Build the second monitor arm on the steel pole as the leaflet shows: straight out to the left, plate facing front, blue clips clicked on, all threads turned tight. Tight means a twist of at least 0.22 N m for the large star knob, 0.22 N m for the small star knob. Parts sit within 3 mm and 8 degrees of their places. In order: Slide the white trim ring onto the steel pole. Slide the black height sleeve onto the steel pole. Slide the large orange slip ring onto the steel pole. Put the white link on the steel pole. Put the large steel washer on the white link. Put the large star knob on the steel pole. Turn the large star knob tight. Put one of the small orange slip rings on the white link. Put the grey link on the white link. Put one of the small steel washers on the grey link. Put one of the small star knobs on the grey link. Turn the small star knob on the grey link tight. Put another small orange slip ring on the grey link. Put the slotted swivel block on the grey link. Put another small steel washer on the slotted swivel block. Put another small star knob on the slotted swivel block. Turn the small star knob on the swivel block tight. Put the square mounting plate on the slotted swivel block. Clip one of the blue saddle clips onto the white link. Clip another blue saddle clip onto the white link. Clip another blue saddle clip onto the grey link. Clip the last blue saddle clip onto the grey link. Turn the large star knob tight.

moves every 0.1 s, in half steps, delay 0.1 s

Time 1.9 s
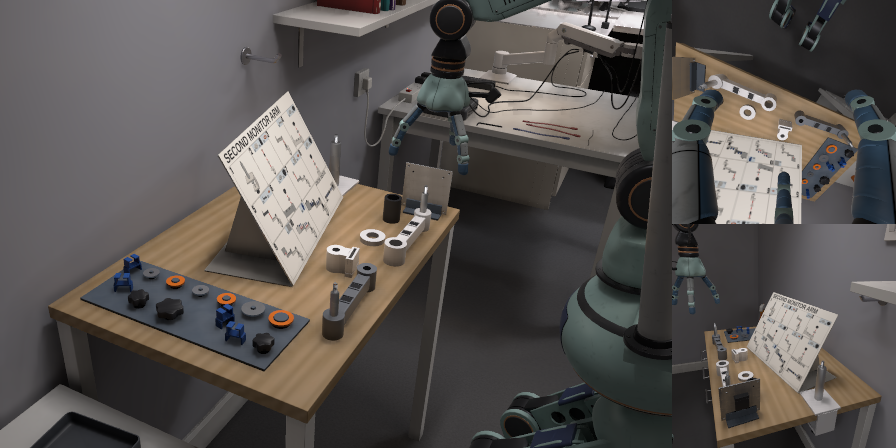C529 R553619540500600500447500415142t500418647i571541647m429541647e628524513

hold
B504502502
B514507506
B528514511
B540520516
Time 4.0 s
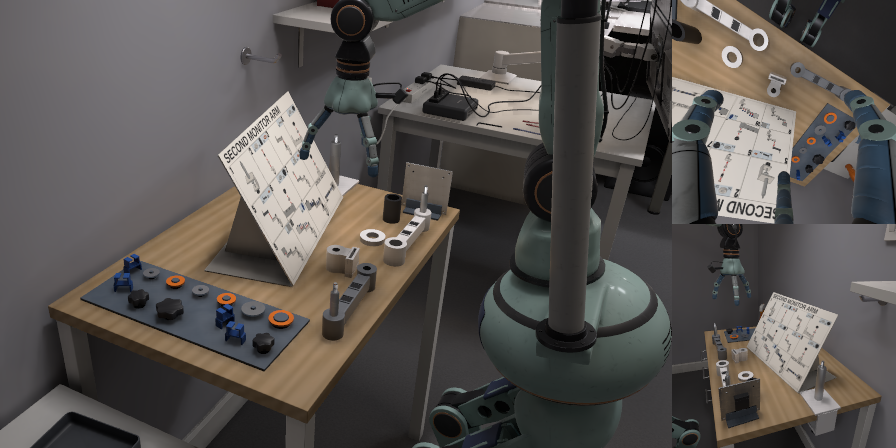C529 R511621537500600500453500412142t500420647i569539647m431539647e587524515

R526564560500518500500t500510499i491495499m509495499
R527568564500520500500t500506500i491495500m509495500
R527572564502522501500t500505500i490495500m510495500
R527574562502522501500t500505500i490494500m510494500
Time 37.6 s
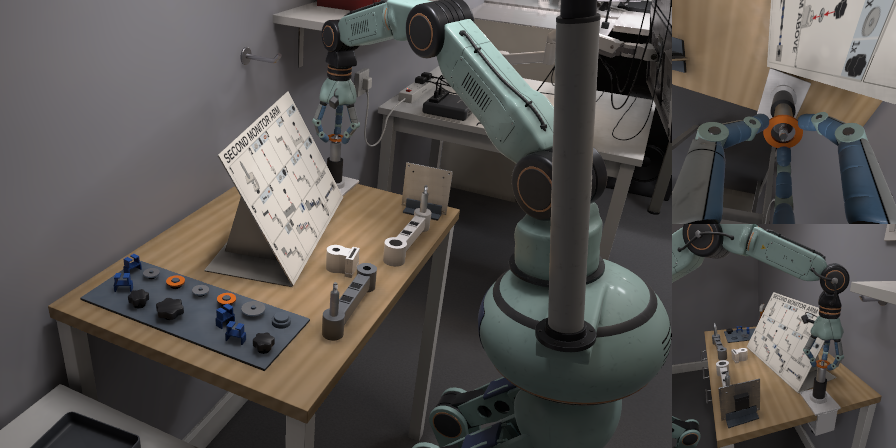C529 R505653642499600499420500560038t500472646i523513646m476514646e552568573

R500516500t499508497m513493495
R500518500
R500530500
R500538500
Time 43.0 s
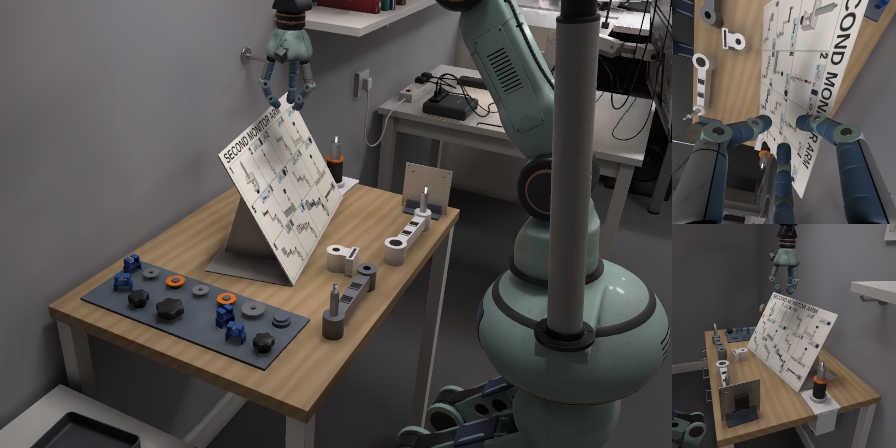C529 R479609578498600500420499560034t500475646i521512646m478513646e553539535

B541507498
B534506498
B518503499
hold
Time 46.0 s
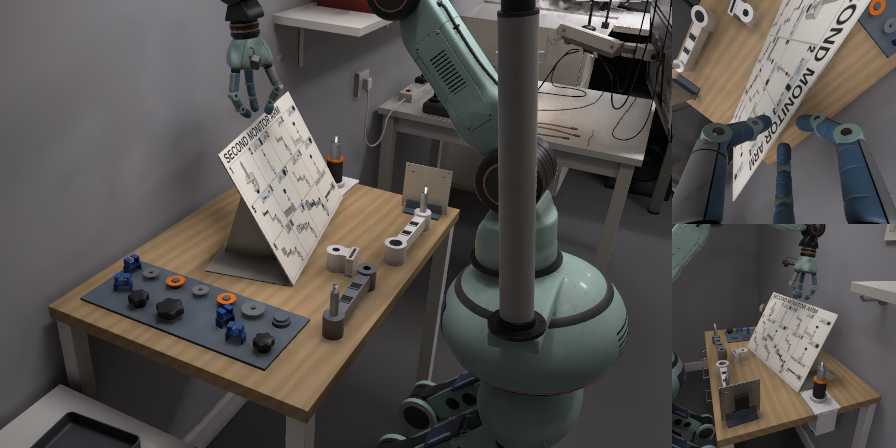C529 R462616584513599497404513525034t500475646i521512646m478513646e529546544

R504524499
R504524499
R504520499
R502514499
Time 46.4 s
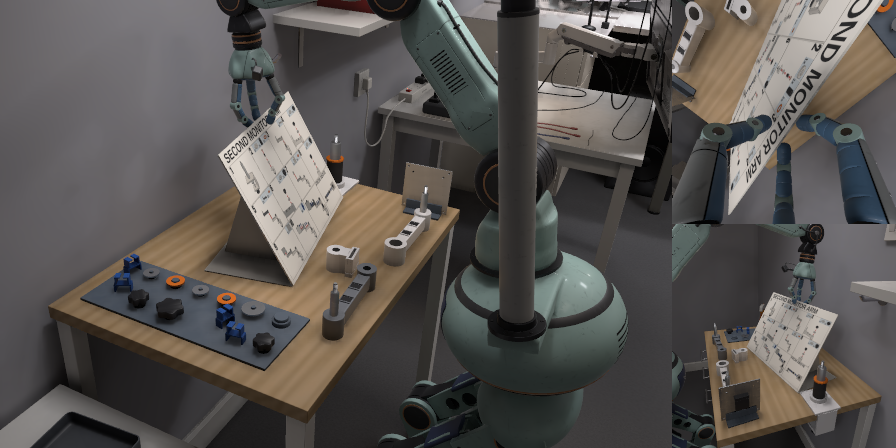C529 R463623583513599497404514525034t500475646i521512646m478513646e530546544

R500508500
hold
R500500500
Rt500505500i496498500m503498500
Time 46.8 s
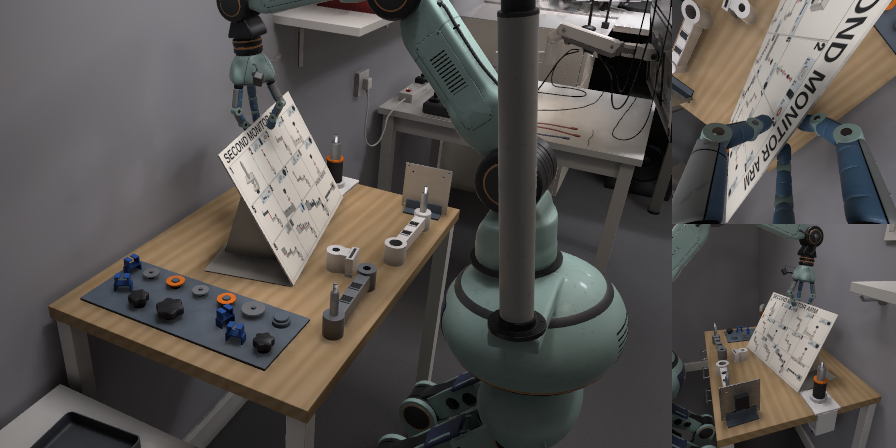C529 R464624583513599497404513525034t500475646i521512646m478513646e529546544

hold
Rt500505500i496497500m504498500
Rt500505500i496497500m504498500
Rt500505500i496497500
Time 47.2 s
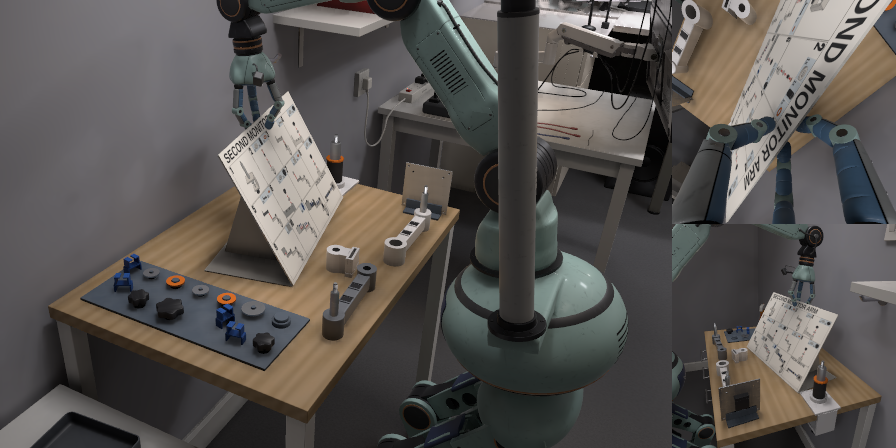C529 R464624583513599497404513525024t500481646i517510647m481511646e529546544

Rt500505500i496498500m504498500
Rt500505500i496498500m504498500
Rt500505500i496498500m504498500
Rt500505500i495497500m504498500
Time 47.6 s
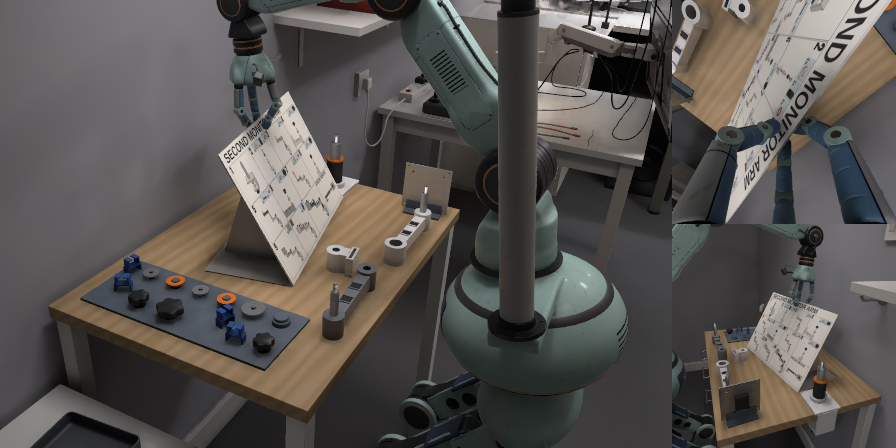C529 R464624583513599497404513525013t500487647i513507647m486508646e529546544

Rt500505500i495497500m504498500
Rt500499500i495497500m504497500
Ri494496499m504497500
Rt500499499i494496499m505497500
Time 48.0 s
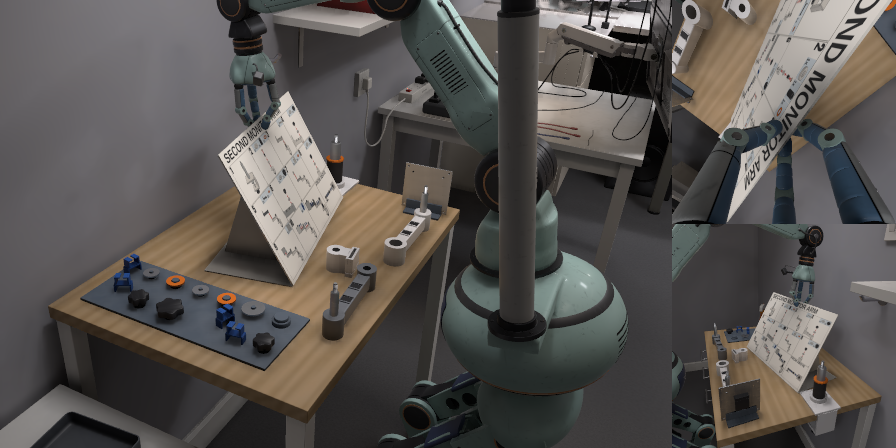C529 R464624583513599497404513525007t500488647i508506648m490506647e529546544

Rm505496500
Rm505496500
Rt500505498i493495495m506496496
Rt500510495i487491491m512493491
Rt500514493i482489487m516490487
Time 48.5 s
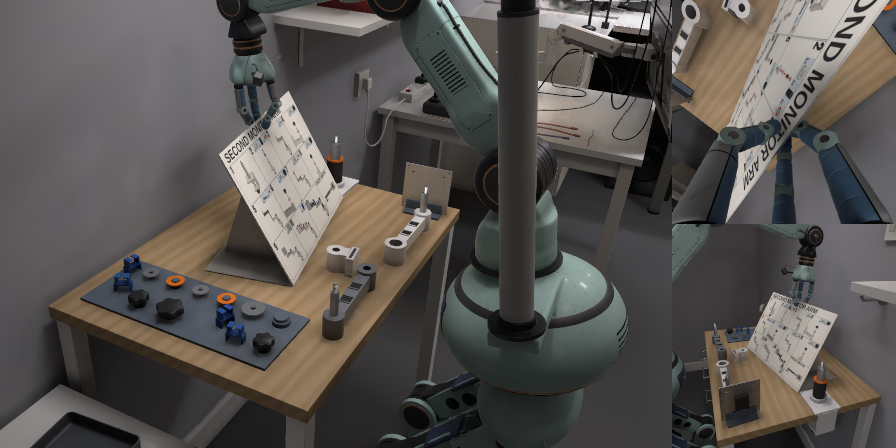C529 R464624583513599497404513525002t500488647i506504648m493504648e529546544

hold
hold
R493498502
R484498504
R478498504
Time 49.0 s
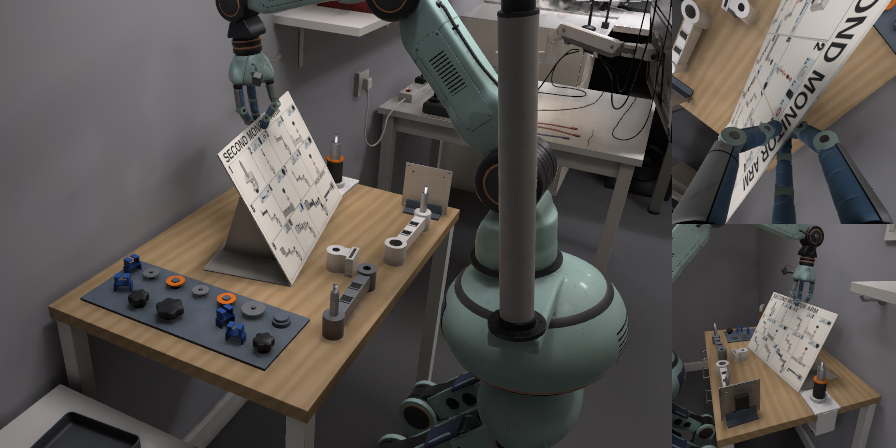C529 R463624584513599497404514525000t500489646i505504647m494504646e529546544

R477498506
R477498506
R478500504
R475500505
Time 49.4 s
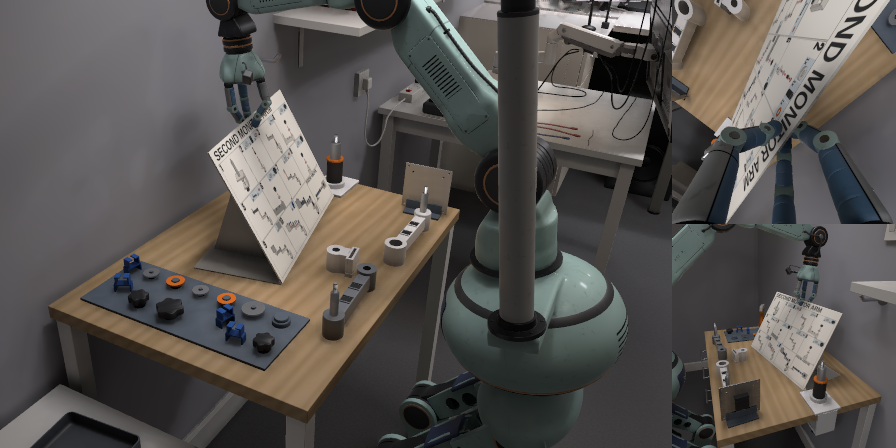C529 R458624585513599497404514525000t500489646i505504647m494504646e525550545

R475500505
R475498505
R477498506
R477500506
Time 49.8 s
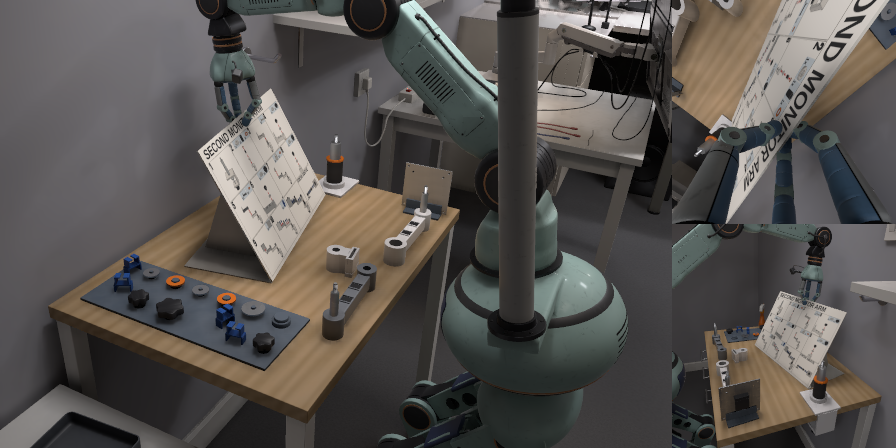C529 R452624586513599497404514525000t500489646i505504647m494504646e521555547

R477500506
R480502504
R485500502
R491500502
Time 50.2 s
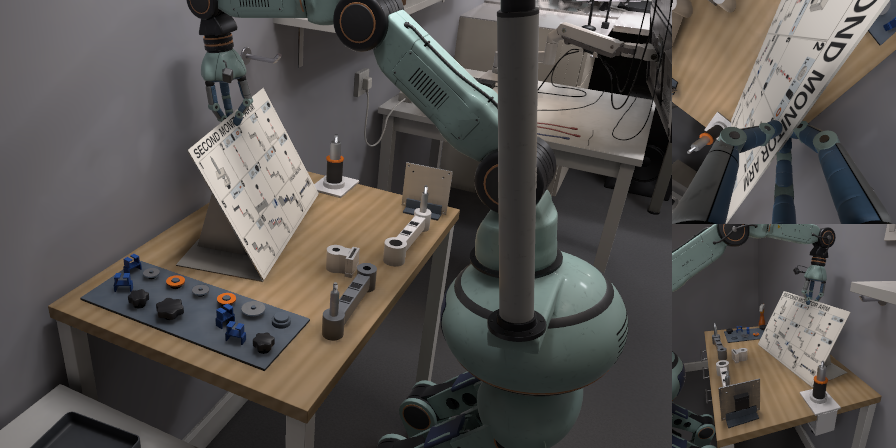C529 R448624587513599497404514525000t500489646i505504647m494504646e516561549

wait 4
Rm515491489
Rt500506496i491494492m508495493
Rt500495499i505502498m495502498
Rt500487501i515508500m486508500
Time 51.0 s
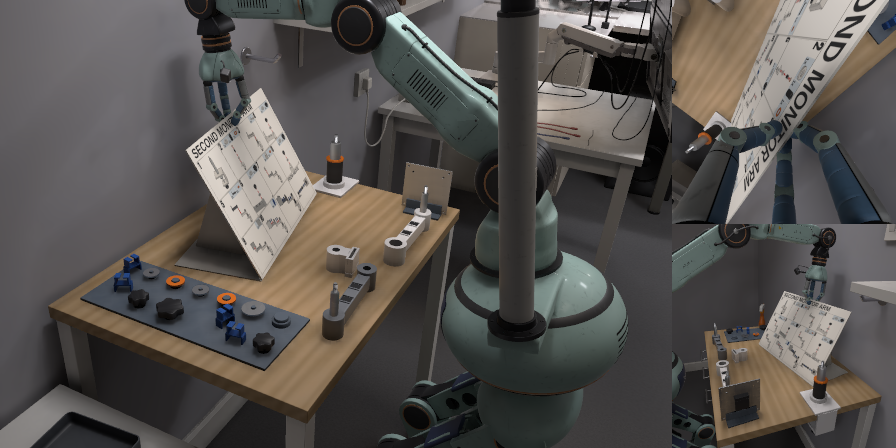C529 R447624587513599497404514525001t500489646i505504646m493505646e516562549

Rt500486501i517509500m485508501
Ri517508501m486507502
Rt500496500i509504500m493503501
Ri502501500m498501500
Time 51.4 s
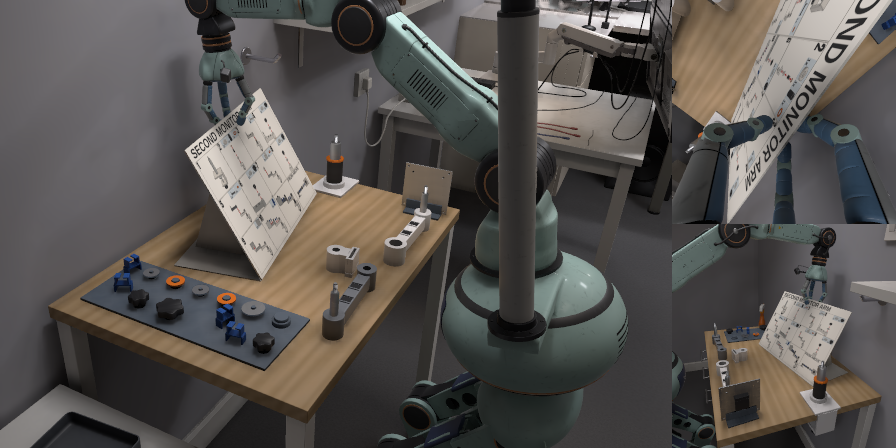C529 R447624587513599497404513525032t500475646i521512646m480512646e516562549

R500498500t500501500i498499500m501500500
R498484499
R496468501
R496464501
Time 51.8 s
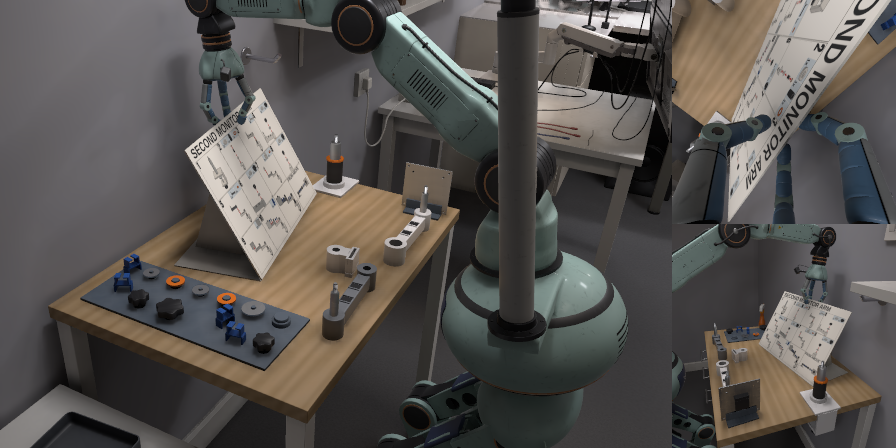C529 R447622587513599497404513525035t500475646i522513646m478513647e516562549

R496466501
R498472501
R498482501
hold
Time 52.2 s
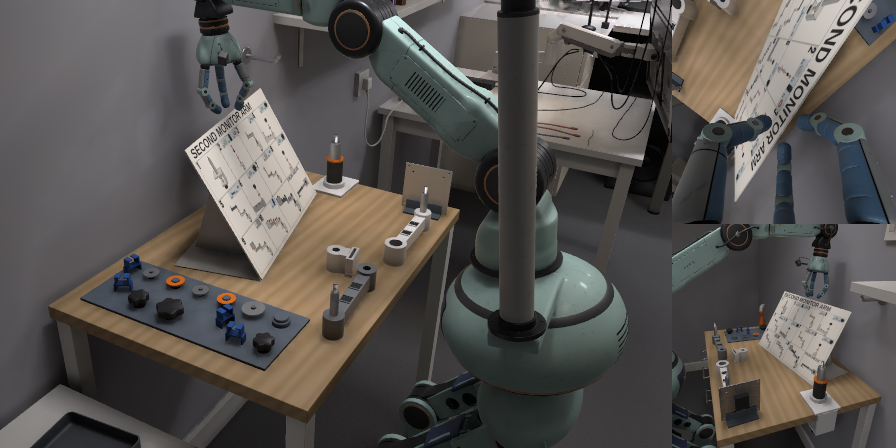C529 R446615587513599497404513525034t500475646i522512646m478513647e514564550

R500498500
hold
hold
hold
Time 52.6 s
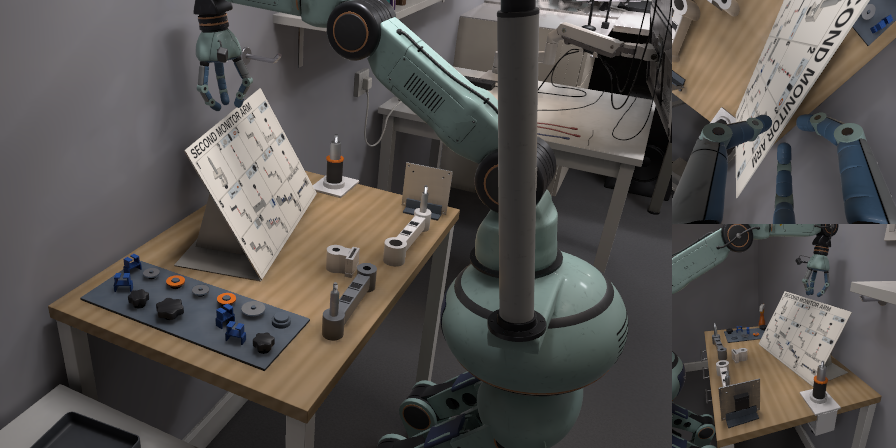C529 R446614587513599497404513525034t500475646i522512646m478513647e514565550

R500492500t500488500i510506500m490505500
R500482500
R500482500
R500488500m496502500
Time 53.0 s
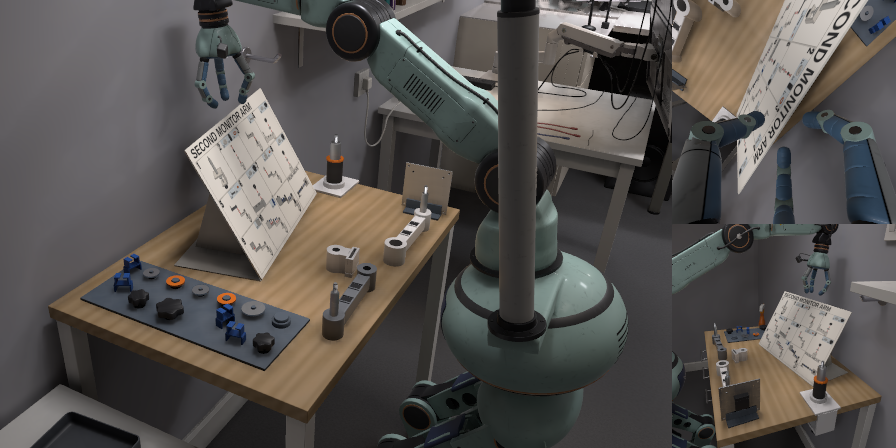C529 R446611587513599497404513525053t500465646i530517646m470517647e514565550

R500494500t500499500
hold
hold
hold
B495501500
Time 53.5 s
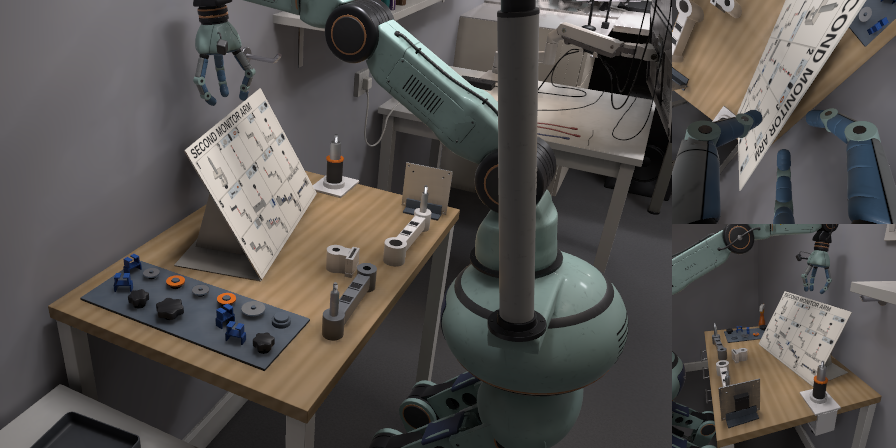C529 R446610587513599497404513525057t500463646i532518646m468518647e513566550

B483505501
B469509502
B461512502
B462511501
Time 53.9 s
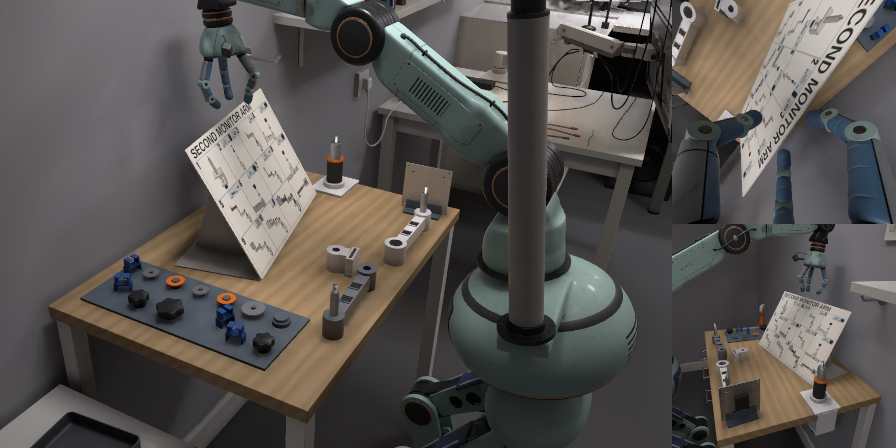C529 R450611583513599497404514524057t500463646i532518646m468518647e518567546

B472508501
hold
hold
hold
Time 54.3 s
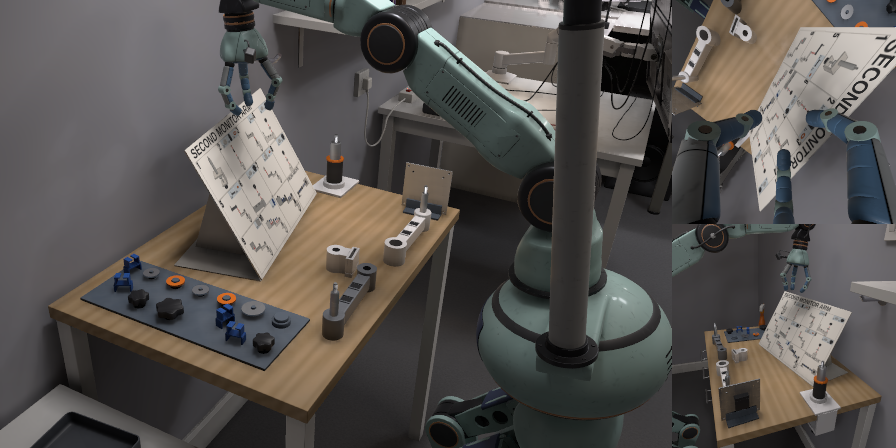C529 R461610573513599497404513524057t500463646i532518646m468518647e527566537

hold
hold
hold
hold
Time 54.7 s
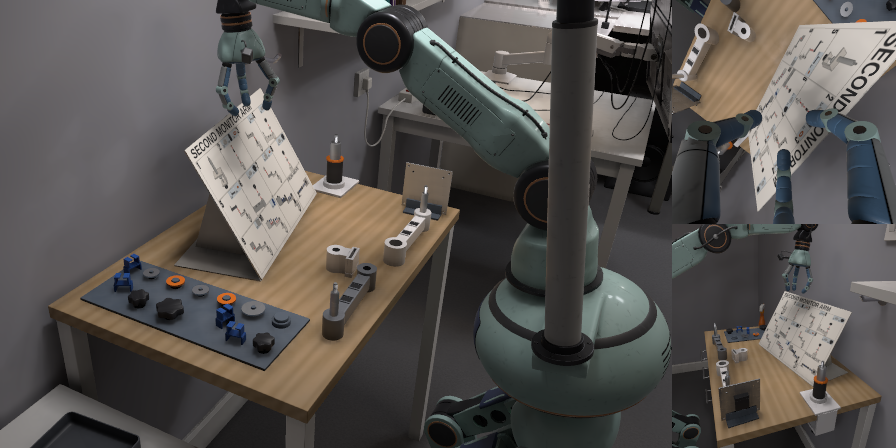C529 R460610574513599497404513524057t500463646i532518646m468518647e527566537

R522514496499498502500
R550528488499494502500
R573538480501492504500
R582548477501492504500
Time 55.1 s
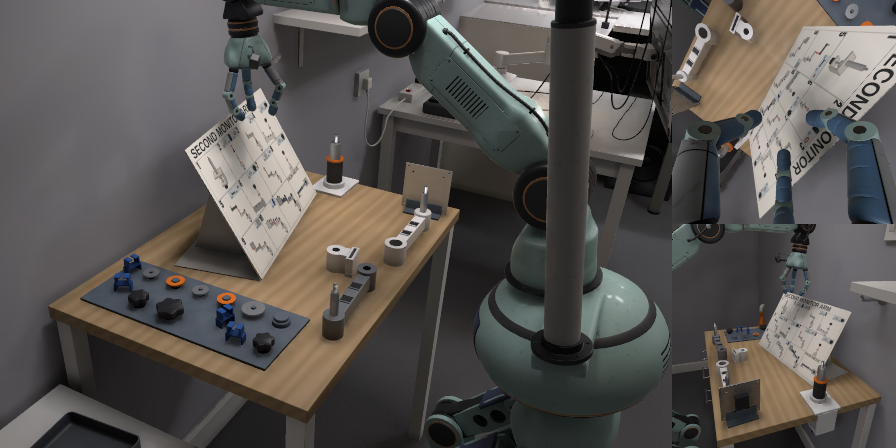C529 R466615572512599497403512521057t500463646i532518646m468518647e538551533

R588550476499492504500
R590550477499492504500
R592550478499490502500
R590552477499490502500
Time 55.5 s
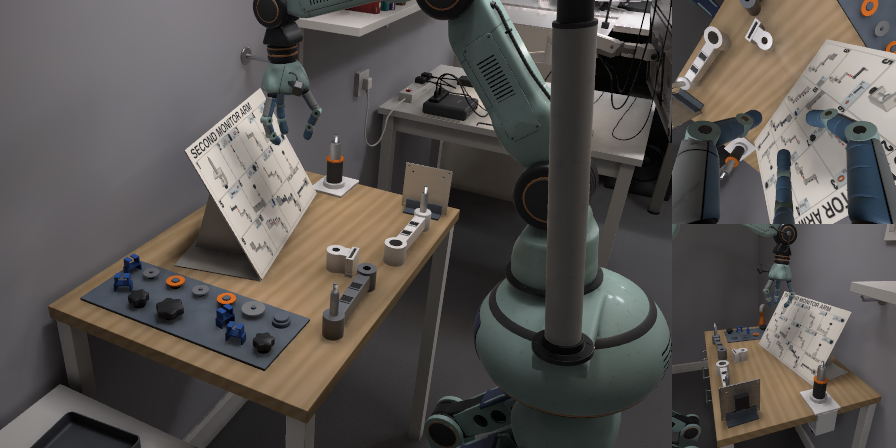C529 R486626567508600498401508515057t500463646i532518646m468518647e553538526

R588552476501492502500
R588554476501492502500
R588554476499490504500
R588554478499490504500
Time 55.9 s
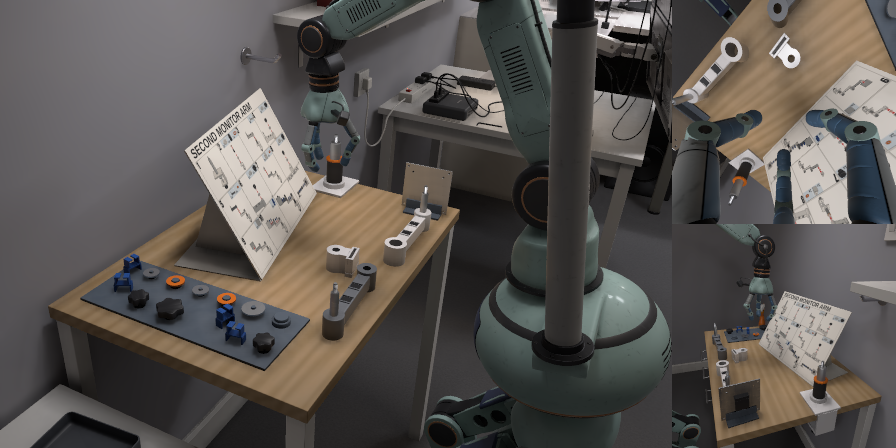C529 R505638562506600499400506508057t500463646i532518646m468518647e564531521

R586556478501492502500
R586560478501492502500
R584560479499490502500
R579562480499490502500
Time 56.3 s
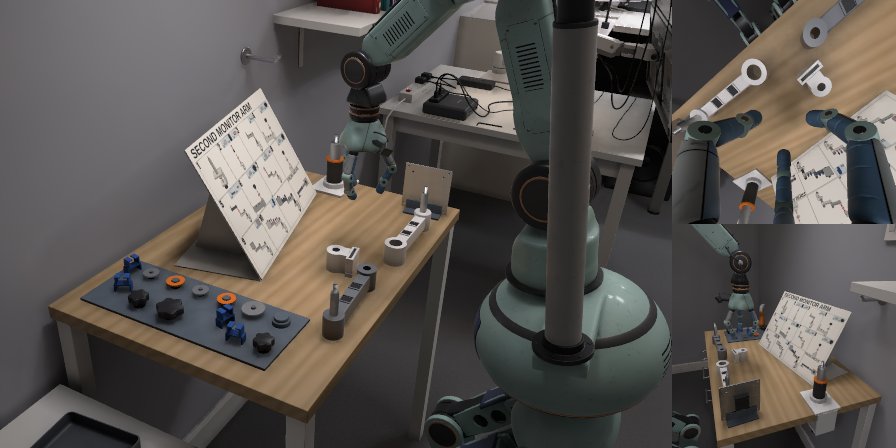C529 R522649558503600500400503502057t500463646i532518646m468518647e570529518

R568564483501492502500
R557562486501494502500
R536552490501494502500
R518542495
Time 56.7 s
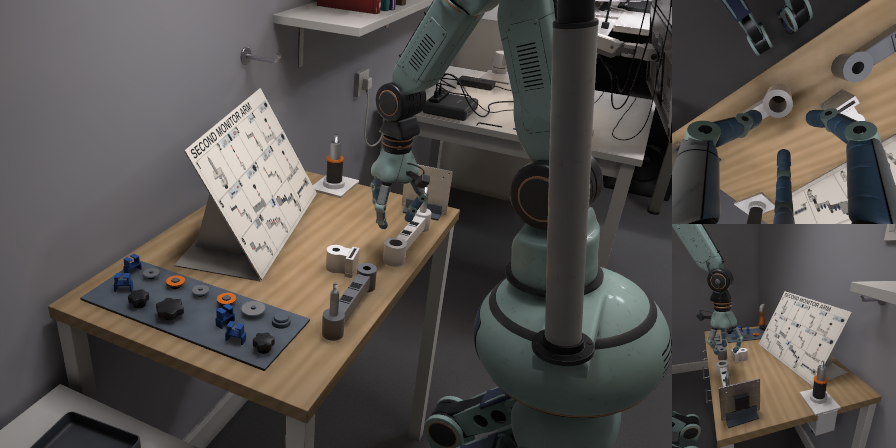C529 R538665554500600500400500495057t500463646i532518646m468518647e569529521

R507528498
R502518501
R500510500
hold
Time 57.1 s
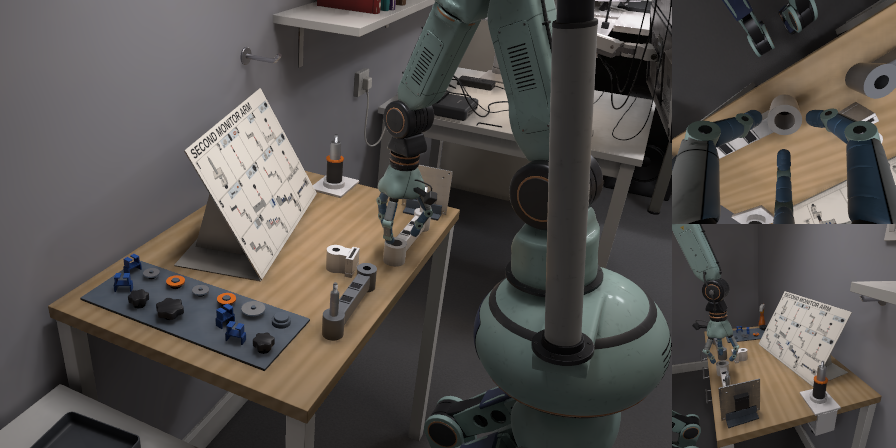C529 R539670553500600500400500494057t500463646i532518646m468518647e567531523

hold
hold
hold
R500514500
R501526498
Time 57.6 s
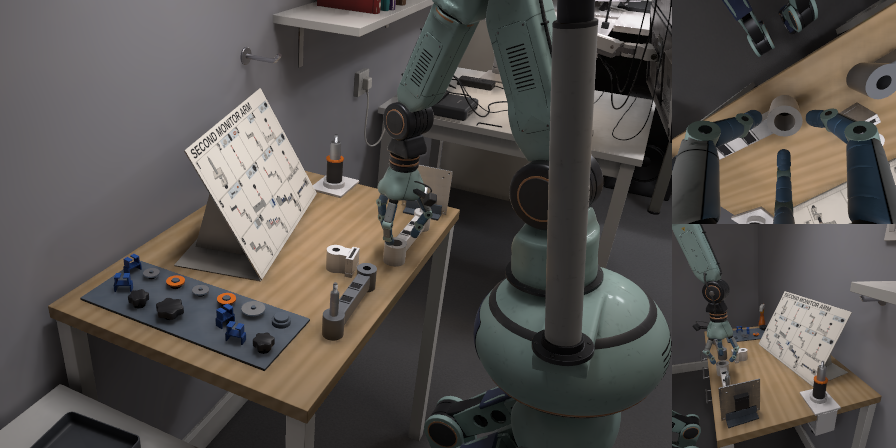C529 R539671554500600500400500494057t500463646i532518646m468518647e566531524

R499528498
R501524498
R500520500
R500514500
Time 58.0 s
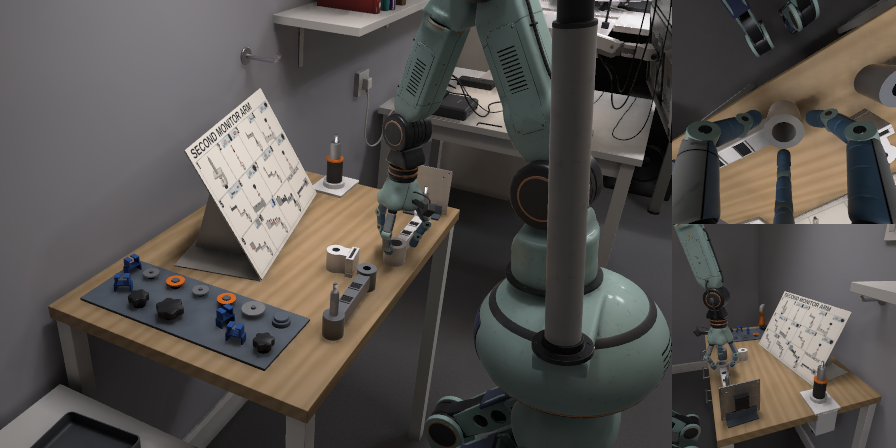C529 R539676553500600500400500494057t500463646i532518646m468518647e562534528

R500508500
hold
hold
R500500500t500505500i496498500m505498500
hold
